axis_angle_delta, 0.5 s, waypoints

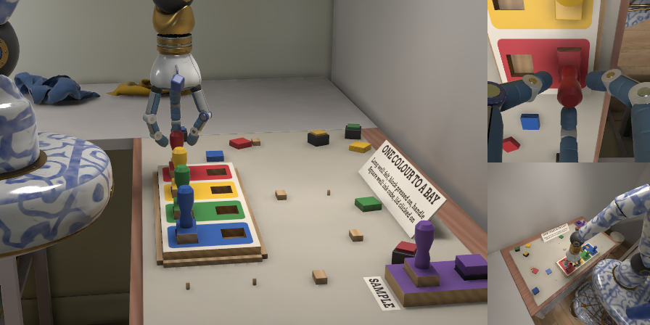R 338 206 107, 0 0 -100, -87 50 0, 38, tips 0 -27 147, 24 14 147, -23 13 146. Base. Camera 296 -1082 507, 12 94 -33, 99 -12 0

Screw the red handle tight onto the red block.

position: 0.1 0.0 0.1; rotation: 0.00 0.00 1.00 56.7; gripper: 2.2; thumb: 0.0 0.5 -0.1; index: -0.5 -0.4 -0.1; middle: 0.4 -0.3 0.0
base: 0.0 0.0 0.0
